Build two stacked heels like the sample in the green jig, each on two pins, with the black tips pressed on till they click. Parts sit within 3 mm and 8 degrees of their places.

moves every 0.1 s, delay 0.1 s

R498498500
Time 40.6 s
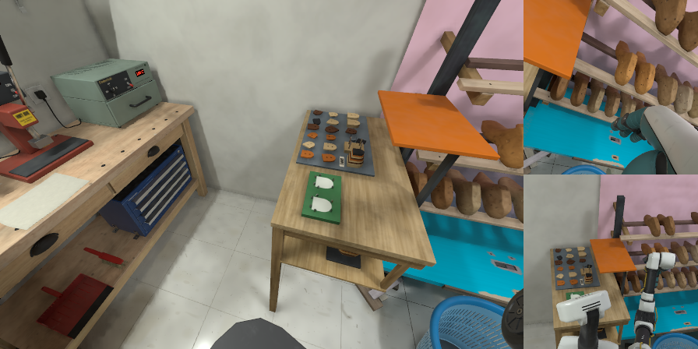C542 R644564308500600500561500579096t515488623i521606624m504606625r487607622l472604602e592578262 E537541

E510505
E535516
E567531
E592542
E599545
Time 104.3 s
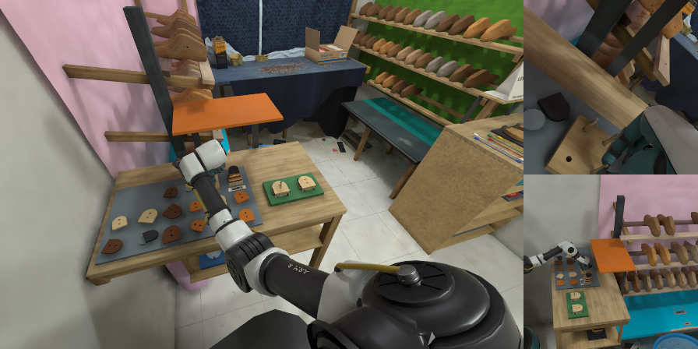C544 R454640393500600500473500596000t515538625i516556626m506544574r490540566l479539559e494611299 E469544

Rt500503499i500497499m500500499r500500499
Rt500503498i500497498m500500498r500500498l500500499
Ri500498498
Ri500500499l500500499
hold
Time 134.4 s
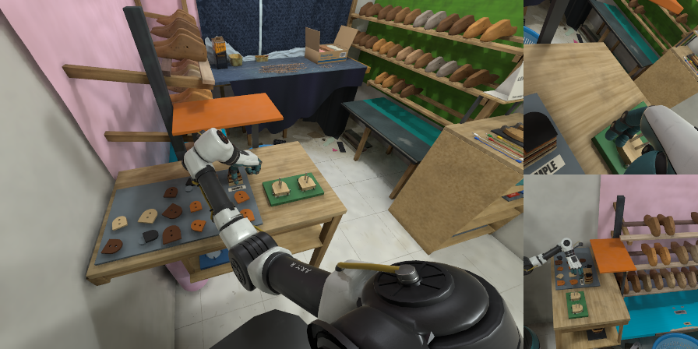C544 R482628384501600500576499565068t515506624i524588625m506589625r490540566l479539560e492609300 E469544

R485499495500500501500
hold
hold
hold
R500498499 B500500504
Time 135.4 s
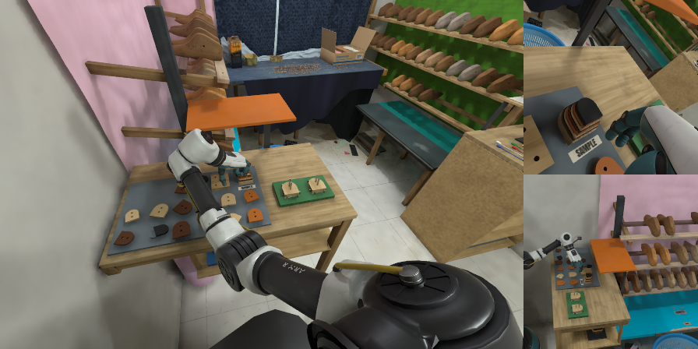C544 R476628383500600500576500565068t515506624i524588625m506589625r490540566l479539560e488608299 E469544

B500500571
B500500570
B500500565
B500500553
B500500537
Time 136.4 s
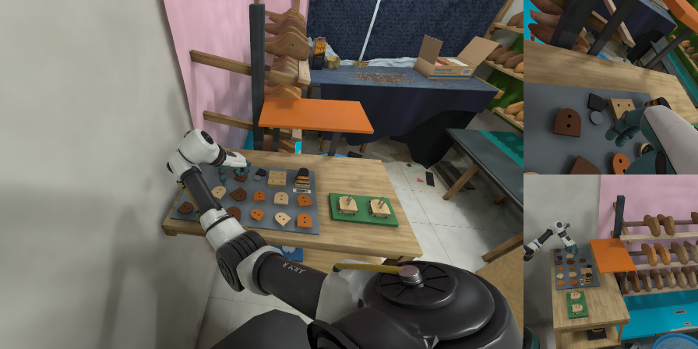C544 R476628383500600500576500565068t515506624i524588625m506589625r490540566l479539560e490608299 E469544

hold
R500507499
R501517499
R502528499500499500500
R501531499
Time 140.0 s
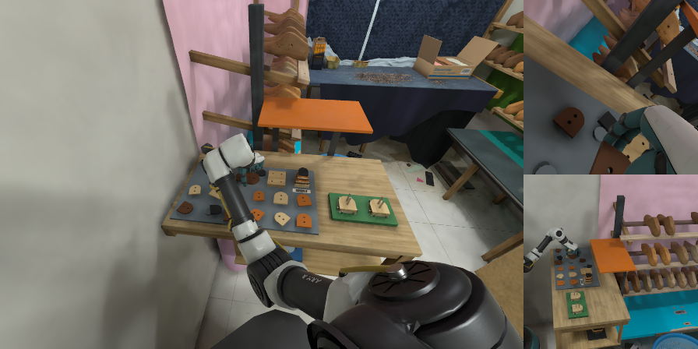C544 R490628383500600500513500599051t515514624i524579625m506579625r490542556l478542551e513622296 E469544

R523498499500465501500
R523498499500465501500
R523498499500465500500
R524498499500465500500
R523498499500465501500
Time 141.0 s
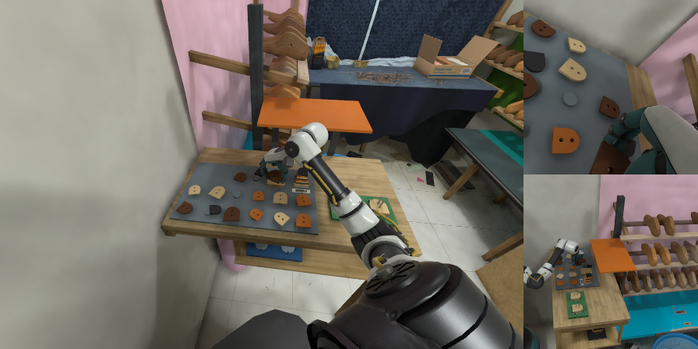C544 R514628383500600500410500544051t515514624i524579625m506579625r490542556l478542551e571606309 E469544

R523499500500465500500
R522498500500466501500
R519498500499471501500t502512499r500501500
R514498499500478500500
R508499498500487500500
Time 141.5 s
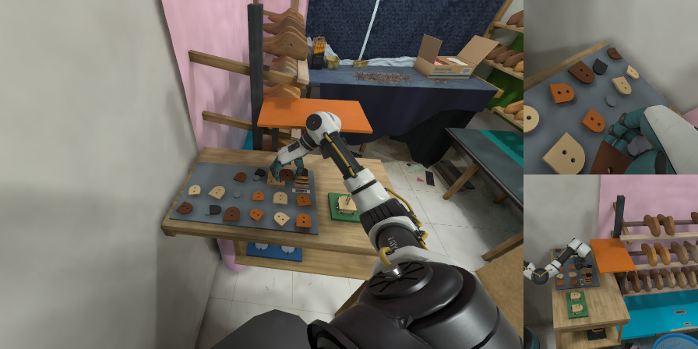C544 R525628383499600500401499489051t515514624i524579625m506579625r490543556l478542551e569599316 E469544

R503498498500494500500
hold
R499498499500500499500
hold
hold
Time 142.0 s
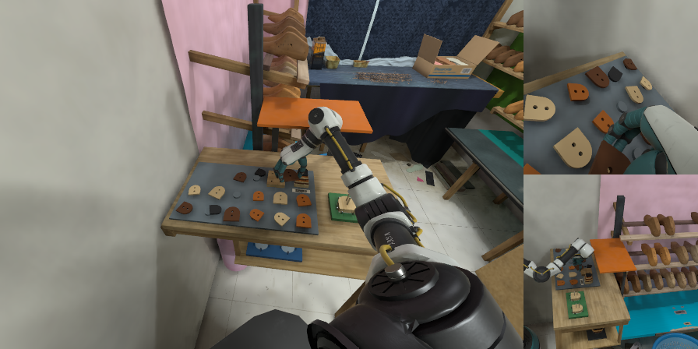C544 R526628383500600500402500480051t516514624i524579625m506579625r490543556l478542551e568599317 E469544

hold
B500500491
B500500475
B500500457
B500500444
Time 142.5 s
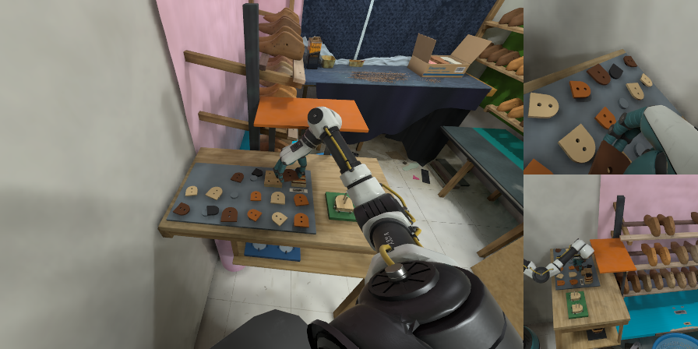C544 R526628383500600500402500480051t516514624i524579625m506579625r490543556l478542551e570599315 E469544

B500500435
B500500433
B500500434
B500500443
B500500456
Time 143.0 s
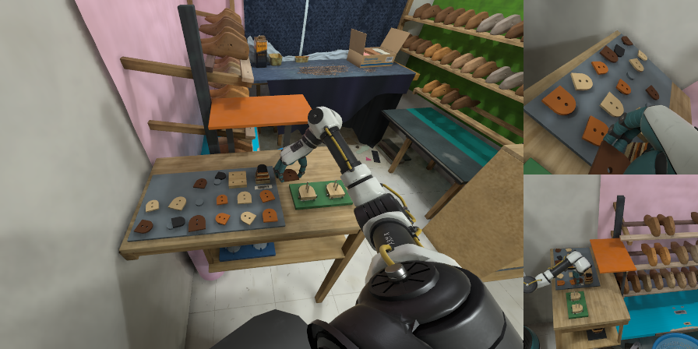C544 R526628384500600500402500481051t516514624i524579625m506579625r490543556l478542551e569599316 E469544

B500500473
hold
hold
hold
hold
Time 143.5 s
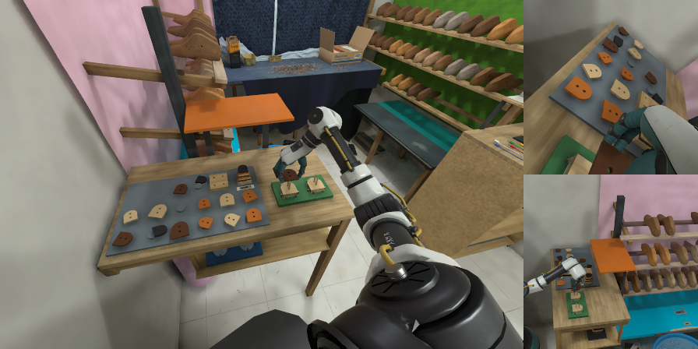C544 R526628383500600500402500481051t516514624i524579625m506579625r490543556l478542551e568599317 E469544

hold
hold
R501505497
R502511496t500512498
R503513496
R502510498500501500500
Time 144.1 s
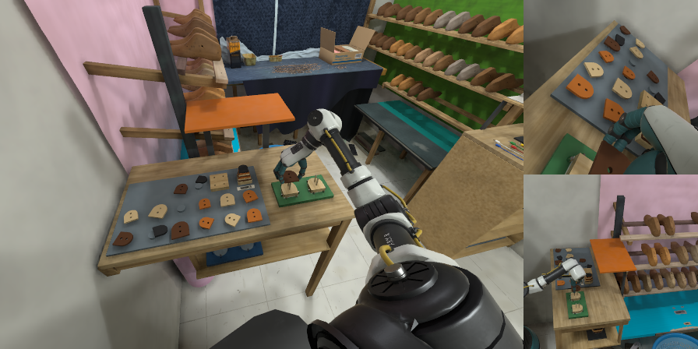C544 R527632383500600500402500480051t515514624i524579625m506579625r490543556l478542551e568600316 E469544

R500507499
R499506498
R499503498
hold
hold
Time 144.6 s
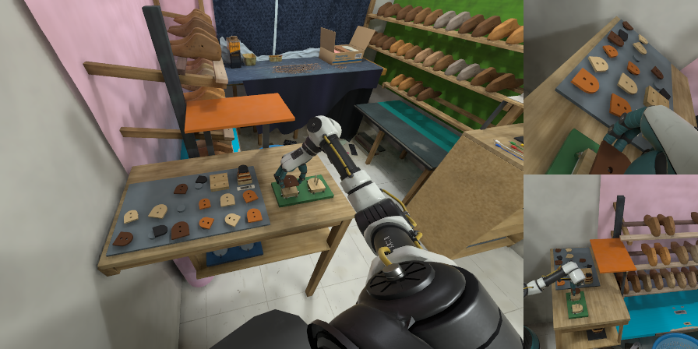C544 R527636383500600500402500481051t515514624i524579625m506580625r490543556l478542551e568601315 E469544

hold
R499506499
R499515499
R499519499
R500516499t500509500i500496500m500496500
R500509499t500503500i500499500m500499500
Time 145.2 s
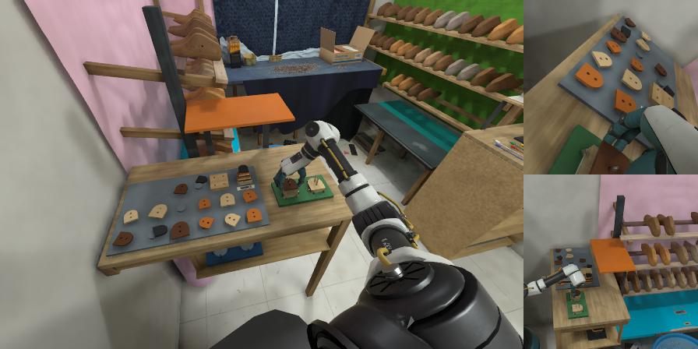C544 R527642383500600500402500481051t515514624i524579625m506580625r490543556l478542551e566603314 E469544

Rt500499500i500501500m500501500
Rt500497500i500503500m500503500
Rt500495500i500505500m500505500
Rt500494500i500506500m500506500r500498503l500499504
Rt500496500m500504500r500497504l500499503
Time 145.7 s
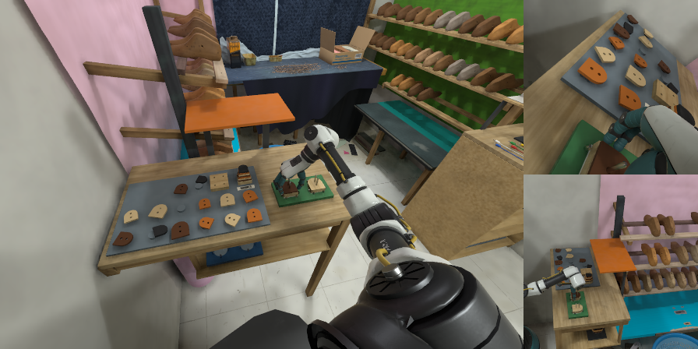C544 R527644383500600500402500481060t515509624i524584625m506584626r490543556l478541551e566604314 E469544

Rr500498507l501498505
Rl500500503
Rr500500504l500500503
Rr500500502l500500502
Rr500500502
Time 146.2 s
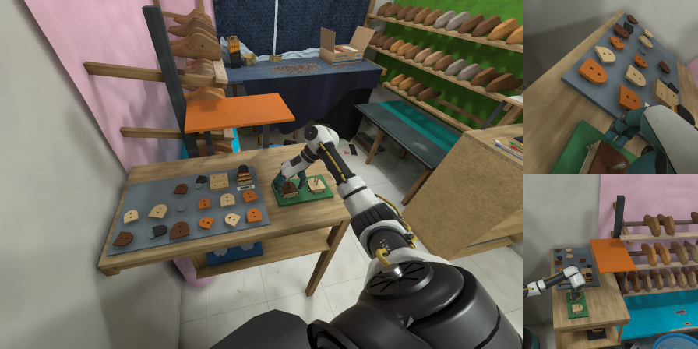C544 R527644383500600500402500481065t515506624i524587625m507587625r490540565l478540558e566604314 E469544

Rl500500501
Rl501500501
R499492498
R499480498
R494468498l500499501
R485460496
R471465492
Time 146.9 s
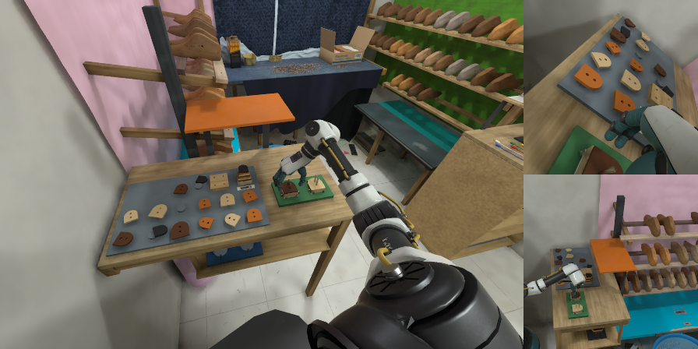C544 R525635383500600500402500481065t515506624i524587625m507587625r490540566l479539559e567601315 E469544

R456480489500499500500
R447494488
R443498487
R443498487
R445498487
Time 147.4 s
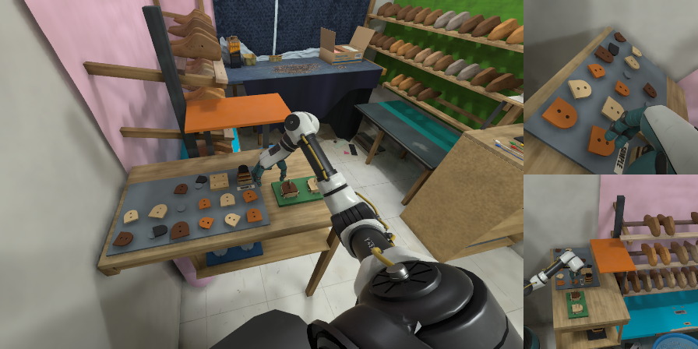C544 R502628378500600500402500480065t515506624i524587625m507587625r490540566l479539559e548609316 E469544

R445498487
R444498487501499500500
R447503487
R453510488
R468517491
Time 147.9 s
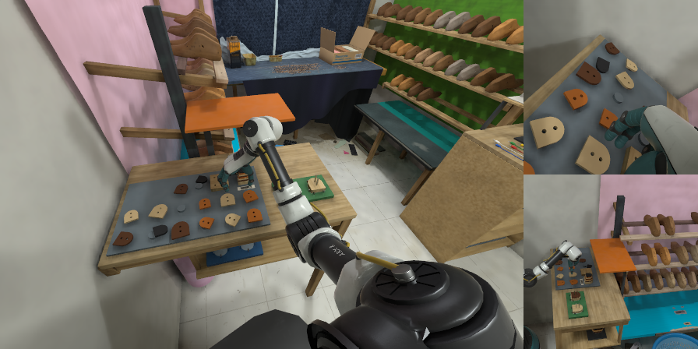C544 R475630372500600500402500479065t515506624i524587625m507587625r490540566l479539559e522613312 E469544

R484520496
R497516498
R501508499
hold
hold
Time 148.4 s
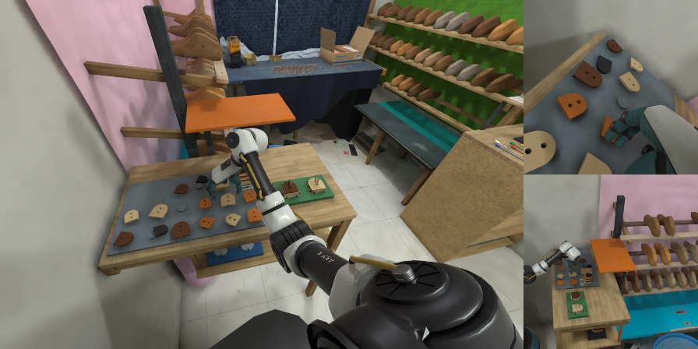C544 R469637371500600500402500480065t515506624i524587625m507587625r490540566l479539559e519614310 E469544

hold
hold
R499506498
R499515499
R500520499
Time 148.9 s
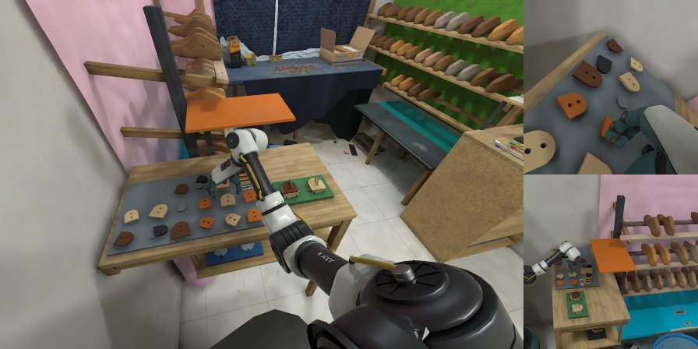C544 R469639371500600500402500480065t515506624i524587625m507587625r490540566l479539559e519615309 E469544

R500518499500499500500
R499516498
R499513498
R500508498
hold
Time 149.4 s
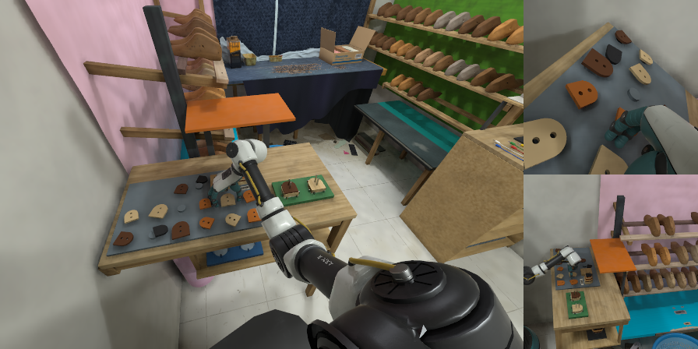C544 R469648371500600500402500479065t515506624i524587625m507587625r490540566l479539559e519616307 E469544

R500498499
Rt500507500i500494500m500494500
Rt500513500i500488500m500488500
Rt500512500i500488500m500488500
Rt500501500i499499500m500499500
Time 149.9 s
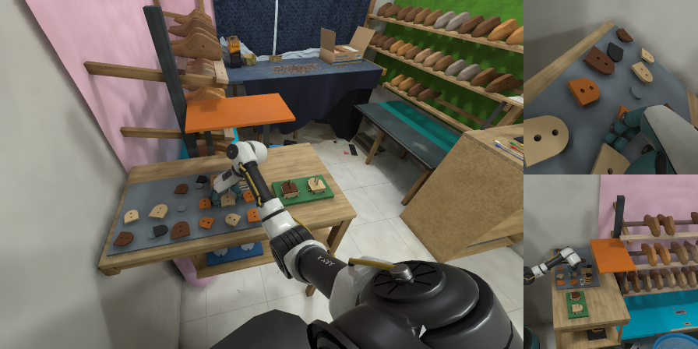C544 R469648371500600500402500479049t515514624i524579626m507579626r490540566l479539559e519616307 E469544

Rt501505500i499500500m500500499r500500499l500501499
Rt501511499i499498500m500498499r500500497l501500497
Rt501511499i500495500m500496499l501501497
Rt501511499i500492499m500493499r500500497
Rr500500497l501500498
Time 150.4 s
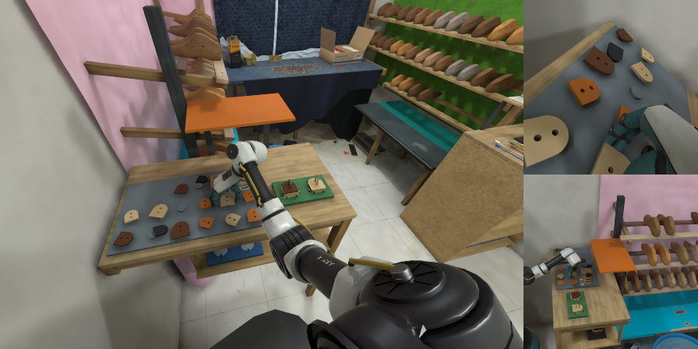C544 R469648371500600500402500479048t515516624i524579626m507579625r490540563l479540557e519616307 E469544

Rl500500498
Rt500512498r500500497l500500498
hold
R500492499i499494499r500501497l500501498
R500481499
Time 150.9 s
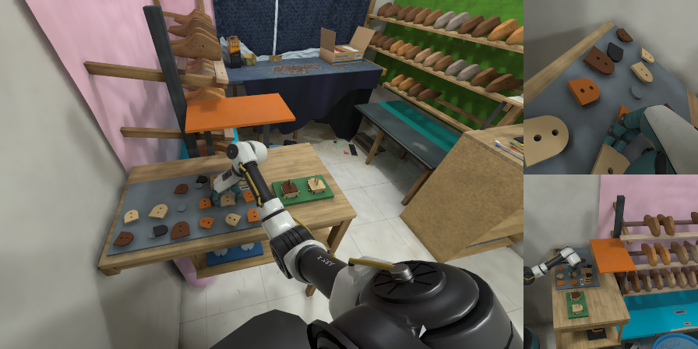C544 R469648371500600500402500479048t515515624i524578625m507578625r490540559l479540553e519616308 E469544

R500466499
R502455499r500501498l500501498
R513455501
R530468505
R546483508r499502499
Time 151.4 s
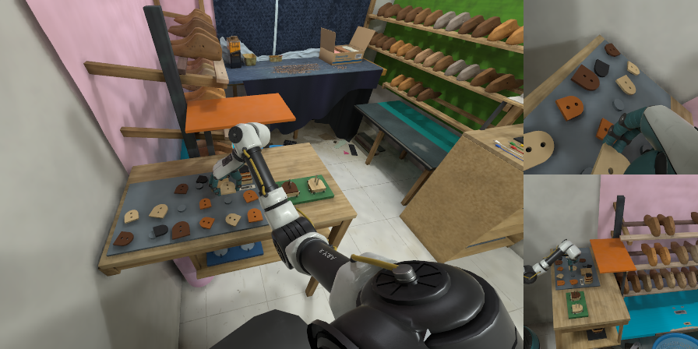C544 R475630373500600501402500479048t514515624i524578625m507578625r490542556l478542551e524613313 E469544

R553493510
R555497509
R553498509
R553498509
R553498510500501500500
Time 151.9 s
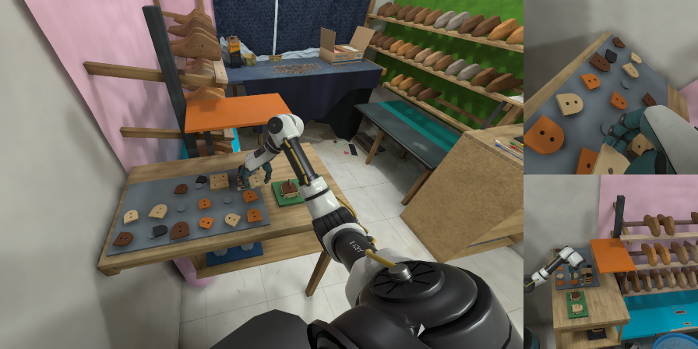C544 R502628378500600500402500479048t514515624i524578625m507578625r490543556l478542551e550608316 E469544

R552499509
R551499509
R544498507
R533498505
R519498503
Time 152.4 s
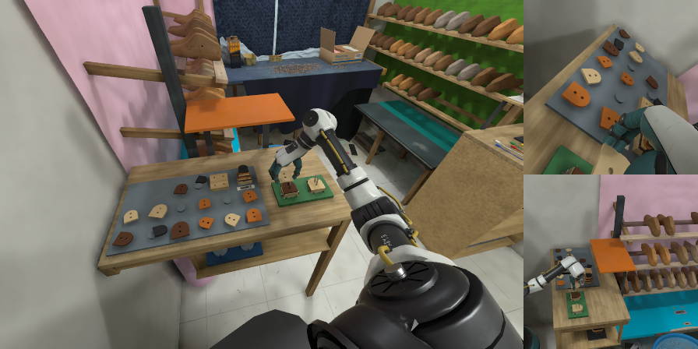C544 R525628382500600500402500480048t514515624i524578625m507578625r490543556l478542551e568599316 E469544

R507498501
hold
hold
R500506498
R500512498500501500500
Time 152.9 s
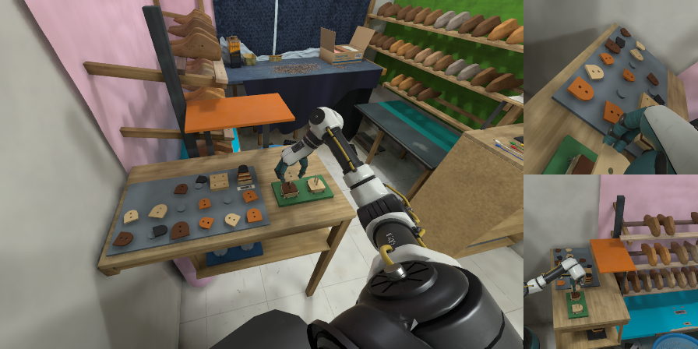C544 R527629383500600500402500479048t514515624i524578625m507578625r490543556l478542551e569599316 E469544

R500513498
R499509499
R499508499
R499506499
R500503498
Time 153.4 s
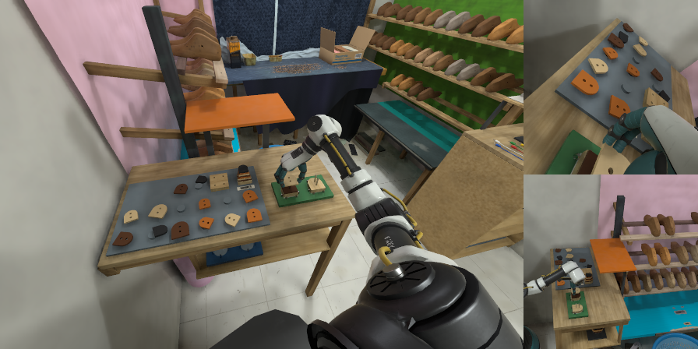C544 R527635383500600500402500480048t514515624i524578625m507578625r490543556l478542551e568601315 E469544

hold
hold
hold
hold
R499505499
R499512499
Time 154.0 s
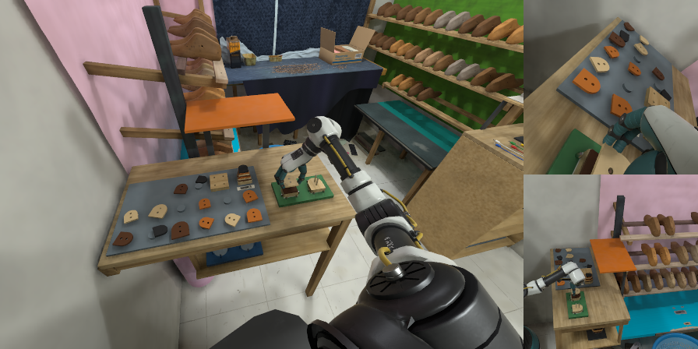C544 R527636383500600500402500480048t514515624i524578625m507578625r490543556l478542551e568601315 E469544

R499515499
R500512499t501509499i500496500m499495499
R500507499t500503500i500499500m500498500
Rt500499500i500501500m500501500
Rt500497500i500503500m500503500
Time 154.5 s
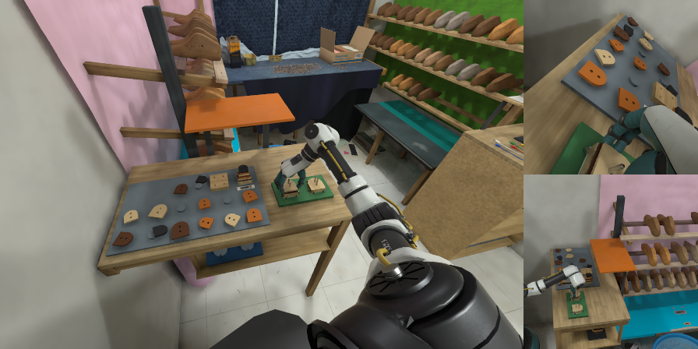C544 R527642383500600500402500480050t514514624i524579625m507578626r490543556l478542551e567603314 E469544

Rt500495500i500505500m500505500
Rt500494500i500506500m500507500r500498504l500499504
Rt500496500i500504500m500505500l500499503
Rm500502500r500498507l501498506
Rr500500504l500499503
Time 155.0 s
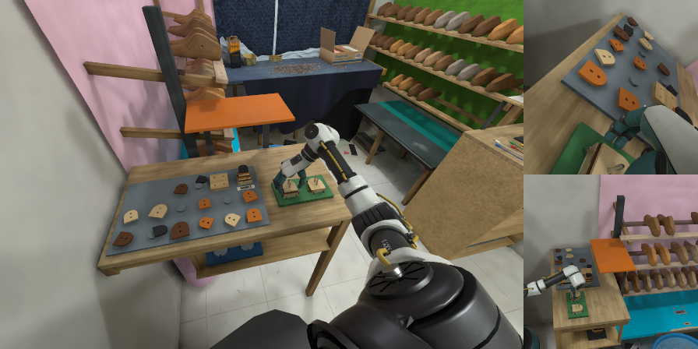C544 R527642383500600500402500480062t514508624i524585625m507586626r490541560l478540555e567603314 E469544

Rr500500504l500500503
Rl500500502
Rr500500502
Rl501500501
Rr500499501l501500501
R500491498r500499501
R500479498
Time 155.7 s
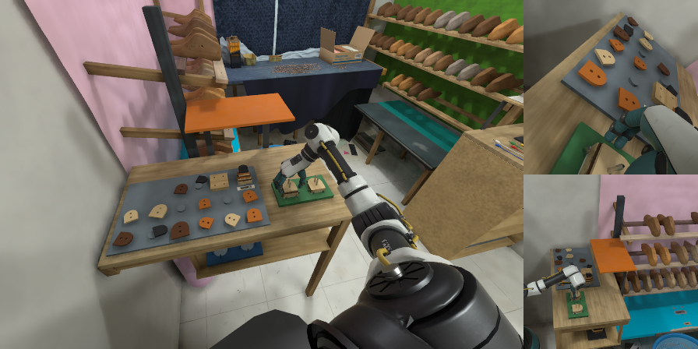C544 R527641383500600500402500480062t514508624i524585625m507585626r490540566l479539559e567603314 E469544

R495469498500505500500t501498500i500502500m500502500
R486465497500513500500
R476472496500523500500
R469484495500530500500
R464495494500534500500
